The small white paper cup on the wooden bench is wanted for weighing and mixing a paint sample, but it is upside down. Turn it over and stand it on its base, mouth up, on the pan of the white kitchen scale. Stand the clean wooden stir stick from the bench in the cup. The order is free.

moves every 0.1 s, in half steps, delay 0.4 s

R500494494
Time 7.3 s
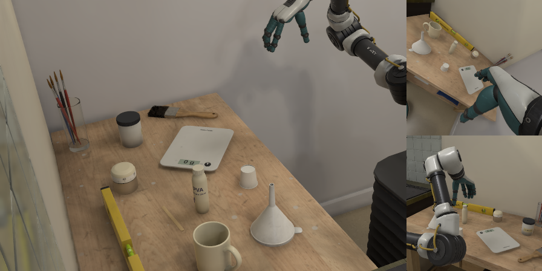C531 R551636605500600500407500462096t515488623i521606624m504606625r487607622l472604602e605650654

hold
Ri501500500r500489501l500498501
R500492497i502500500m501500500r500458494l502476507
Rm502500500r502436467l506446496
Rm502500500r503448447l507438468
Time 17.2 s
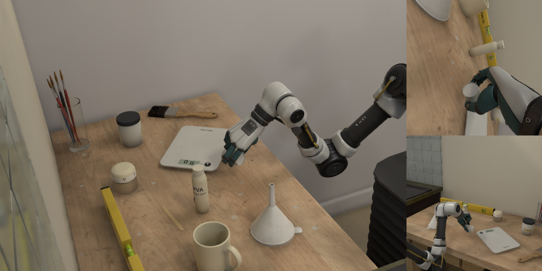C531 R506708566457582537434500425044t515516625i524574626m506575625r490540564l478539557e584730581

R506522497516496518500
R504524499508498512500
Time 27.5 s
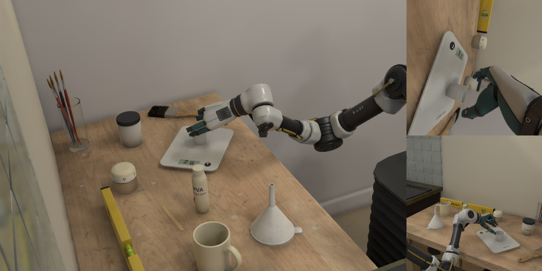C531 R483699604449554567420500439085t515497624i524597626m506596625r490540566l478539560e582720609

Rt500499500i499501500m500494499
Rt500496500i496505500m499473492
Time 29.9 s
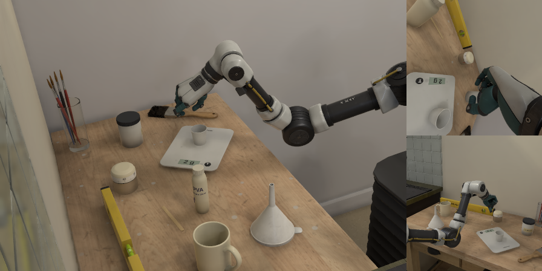C531 R470676586474589537419500442014t517528606i517569608m506544575r490540566l478539560e552688581

R469470453489500494500i500499500m500500501r499500500l500500501
R475478463492502497500m500500499r500500499l500500499
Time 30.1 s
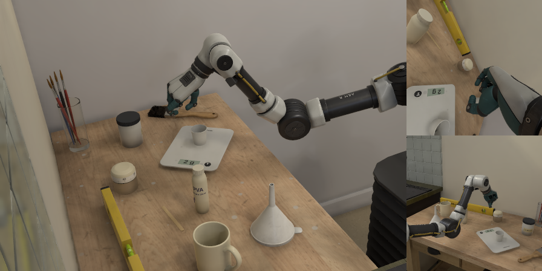C531 R466672579481594527419501442017t517524607i517568608m506544574r490540565l479539559e549677575

R483482472494500500500
R492490485497500500500t500501500m500500501r500500501l501500500
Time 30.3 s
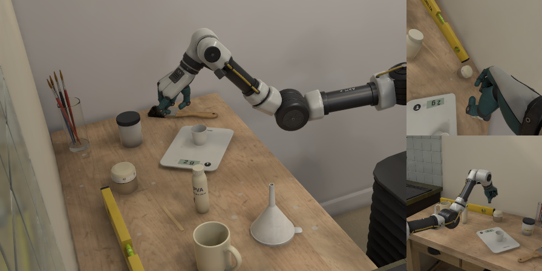C531 R461668573487597520419501442016t517525606i517567607m506543573r490540566l479539559e548666571

R499494496m500500501r500501500l501500500
Ri500499500r500500501l500500501
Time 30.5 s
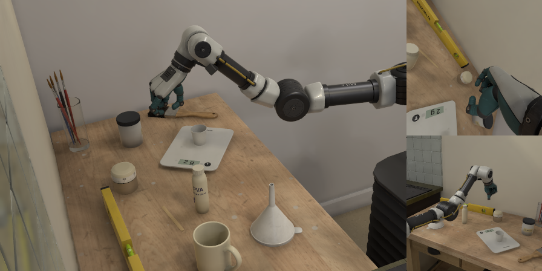C531 R457665567490598516418501442016t517525606i517567607m506543574r490540565l479539559e548657568

Rm500500499r500500499l500500499
Rt500503500m500500501r500500501l500500501
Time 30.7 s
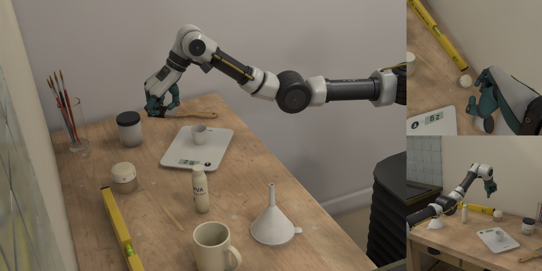C531 R456664565490598515419500442015t517525606i517566608m506543573r490540565l479539559e548653568

Rt500501500m500501500r500500499l500500499
R506498497i500499500m500500499
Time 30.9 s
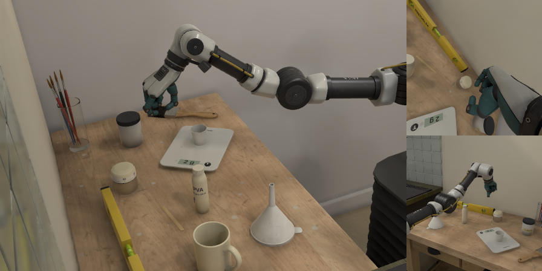C531 R455664565490598515418500442014t517526606i517566608m506543574r490540565l479539559e548653567

Rm500501500r500500501l501500500
Rt500501500m500500499r500500499l501500500
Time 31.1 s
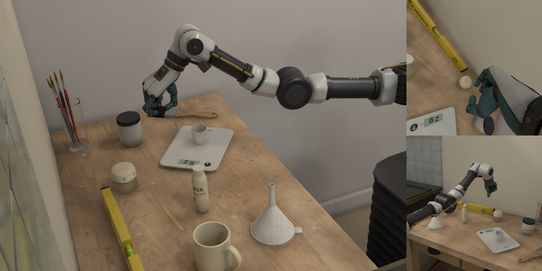C531 R455664565490598515418500442013t517526606i517565608m506543573r490540565l479539559e548653567

Ri500501500m500500501r500500501l500500501
Rm500500501
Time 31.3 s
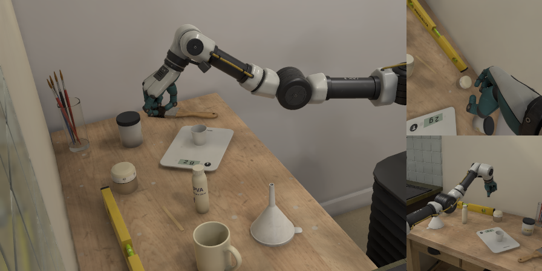C531 R455664565490598515418500442013t517527606i517565608m506544573r490540565l479539559e548653567

hold
R504500499
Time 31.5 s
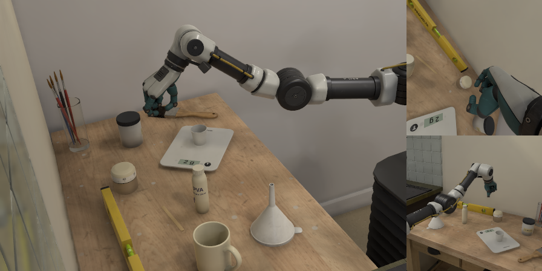C531 R455665565490598515418500442012t517528606i518566608m506544573r490540566l479539559e548654567

R504514499e496518501
R503532497e492542500
R501552499501500499500e487562501
R501552499e487566501
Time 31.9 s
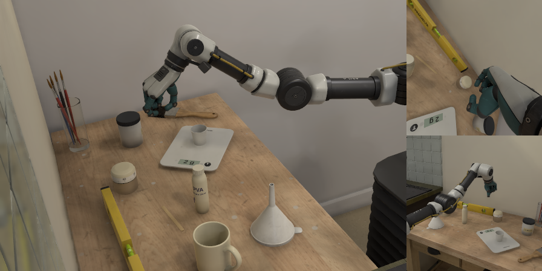C531 R455665565490598515419500442012t517528606i518566608m506544574r490540566l478539559e548654567

R504538499e487556501
R504528499500500500500e489546499
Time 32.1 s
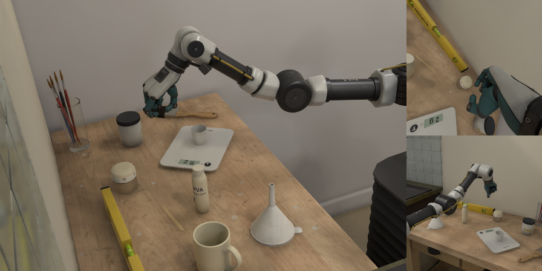C531 R456668565490598515418500442012t517528606i518566608m506544574r490540566l478539559e547658567

R504534499e487552501
R504540499e484558501
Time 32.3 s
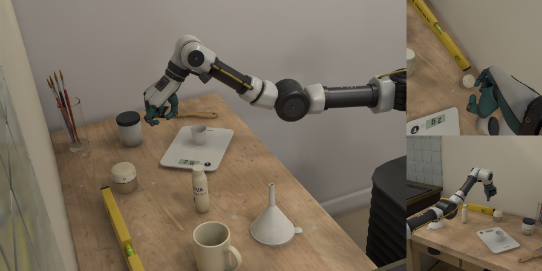C531 R455675565490598515418501442012t517528606i518566608m506544574r490540566l478539559e546666567

R504538499e484560501
R504538499e484558501
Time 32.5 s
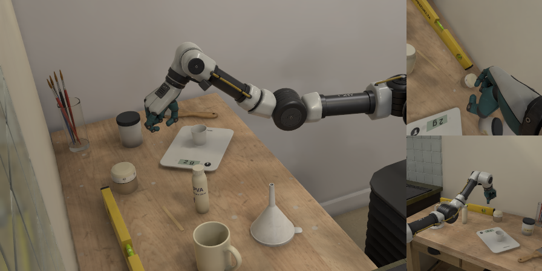C531 R455679565490598515418501442012t517528606i518566608m506544574r490540566l478539559e545672567

R506530500e484552501
R506530500e484554501
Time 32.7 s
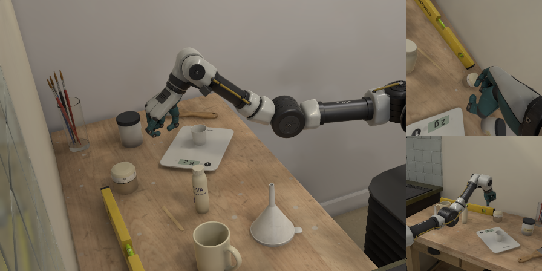C531 R455684565491598515419501442012t517528606i518566608m506544574r490540566l478539559e543678567

R506528500e484552501
R507516499499500501500e483542499
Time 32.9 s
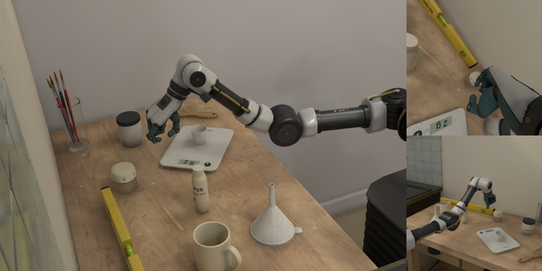C531 R455688565491598515419501442012t517528606i518566608m506544574r490540566l478539559e542685567

R508496500
R507490499
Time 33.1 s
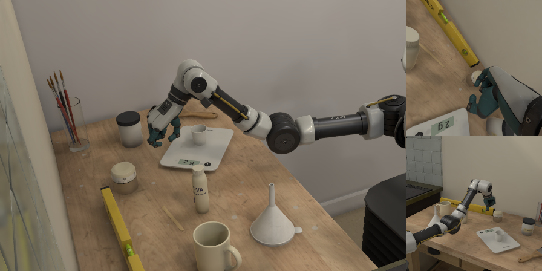C531 R455692565490598515418501442012t517528606i518566608m506544574r490540566l478539559e540691567

R506488500
hold
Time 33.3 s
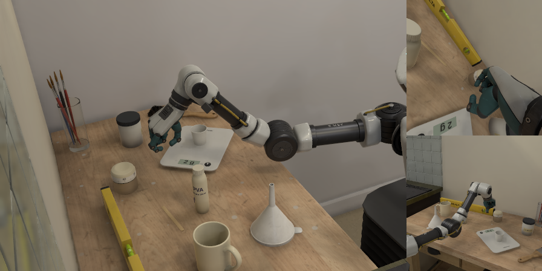C531 R455695565490598515418501442012t517528606i518566608m506544574r490540566l478539559e538697567

hold
R501512483497500497500
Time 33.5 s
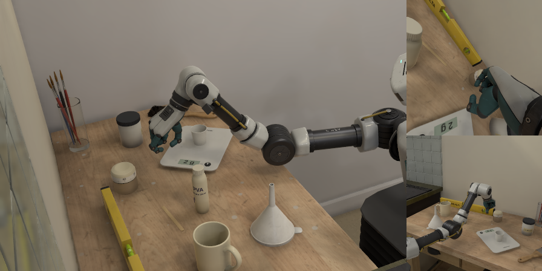C531 R456693565489598515418500442012t517528606i518566608m506544574r490540566l478539559e538697567

R500522467493500495500
R499532450488498492500
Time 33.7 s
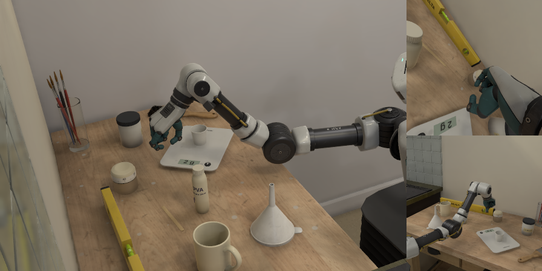C531 R456693565490598515418500442012t517528606i518566608m506544574r490540566l478539559e538697567

R499540442485498489500
R495546435478498485500
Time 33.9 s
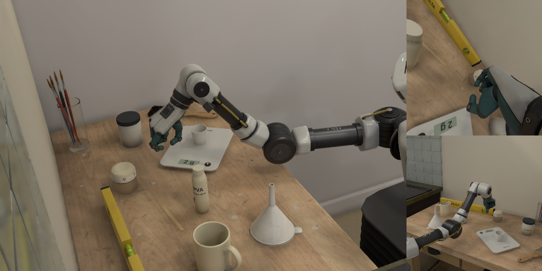C531 R456695563491599513418500442012t517528606i518566608m506544574r490540566l478539559e538697566

R494548430473498481500
R492544434470498481500
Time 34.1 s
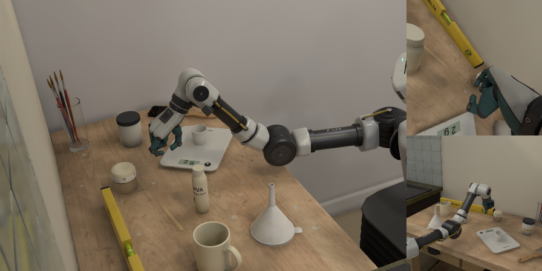C531 R455699558494599508419500441012t517528606i518566608m506544574r490540566l478539559e538699565

R493542442471498480500
R496536453474498483500
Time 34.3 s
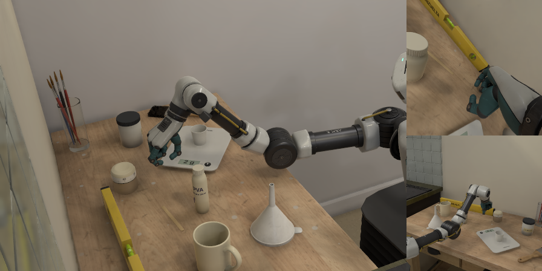C531 R455704551500600500419500441012t517528606i518566608m506544574r490540566l478539559e538700563

R498530462480498486500
R499524472488498492500
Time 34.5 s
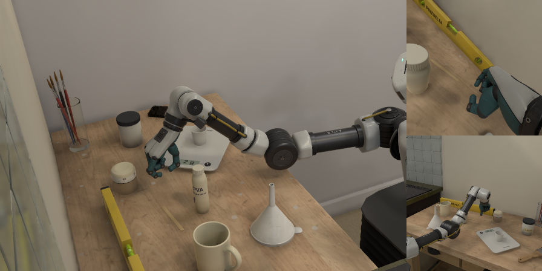C531 R454709543508599490420500440012t517528606i518566608m506544574r490540566l478539559e538699562

R501520477492498497500
R504512486
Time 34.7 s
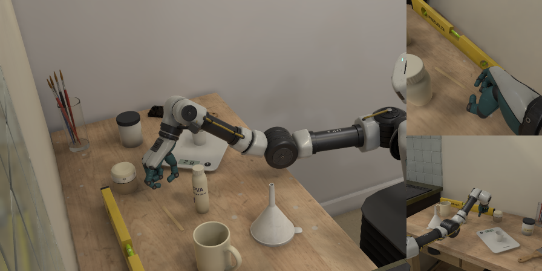C531 R453713538514597481420500440012t517528606i518566608m506544574r490540566l478539559e538697562

R504504496
hold
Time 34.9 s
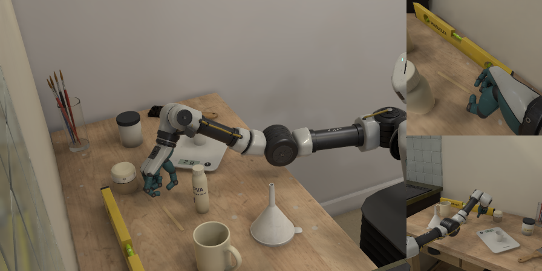C531 R453715536517596478421500439012t517528606i518566608m506544574r490540566l478539559e538695562

hold
hold
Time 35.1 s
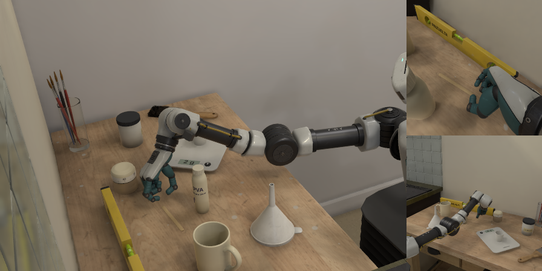C531 R453717534518596476421499439012t517528606i518566608m506544574r490540566l478539559e538695562

R506506495
R505514490
R505522488
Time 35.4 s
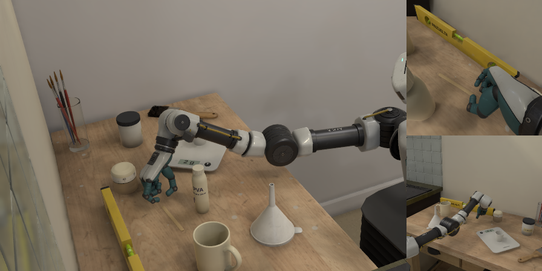C531 R453717534517596476421499439012t517528606i518566608m506544574r490540566l478539559e538695562

R505524490
R506522495
R506516497
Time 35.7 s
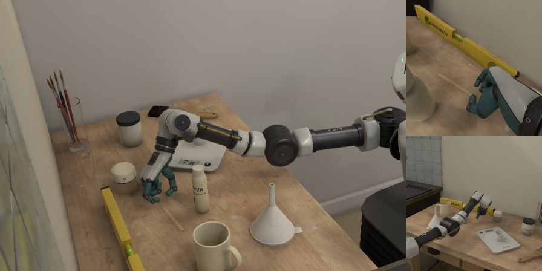C531 R453718534517596476421499439012t517528606i518566608m506544574r490540566l478539559e539697561

R507506499
hold
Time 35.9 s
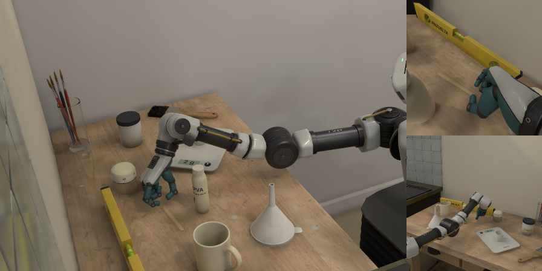C531 R452721533517596476421499439012t517528606i518566608m506544574r490540566l478539559e539699561

hold
R504496499
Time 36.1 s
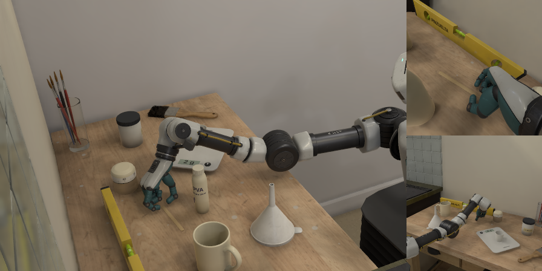C531 R453724532517596476421499439012t517528606i518566608m506544574r490540566l478539559e539701561

hold
hold
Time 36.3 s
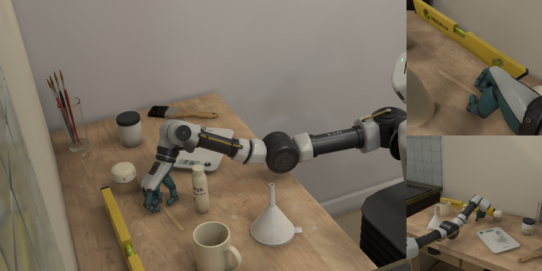C531 R453725532517596476421499439012t517528606i518566608m506544574r490540566l478539559e539702561

hold
hold
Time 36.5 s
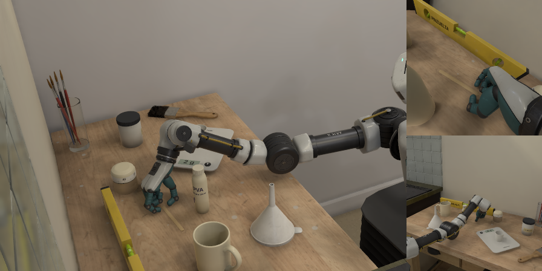C531 R453725532517596476421499439012t517528606i518566608m506544574r490540566l478539559e539701561

R506500500
hold
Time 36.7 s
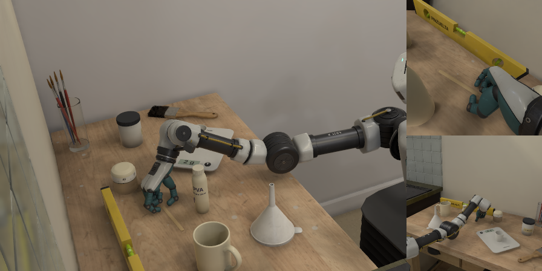C531 R453724532517596476421499439012t517528606i518566608m506544574r490540566l478539559e539701561

R504500499
R506500497
Rt500504500i500495500
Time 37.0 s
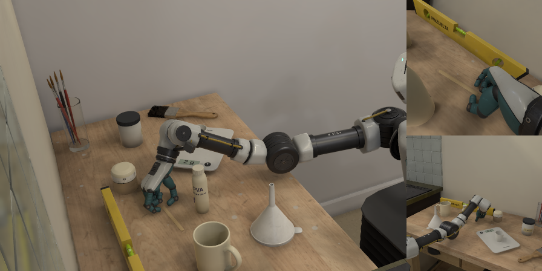C531 R453725532517596476421499439012t517528606i518566608m506544574r490540566l478539559e539701561

hold
R504498499i501495500
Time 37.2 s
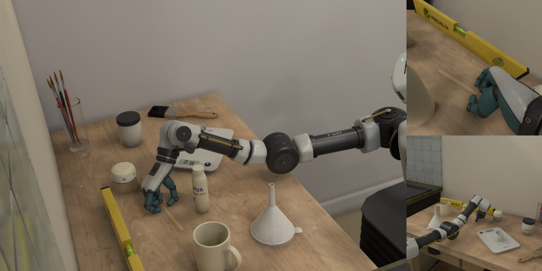C531 R452725532517596476421499439012t517528606i518566608m506544574r490540566l478539559e539702561

Rt501503501i501495500
Ri500495500
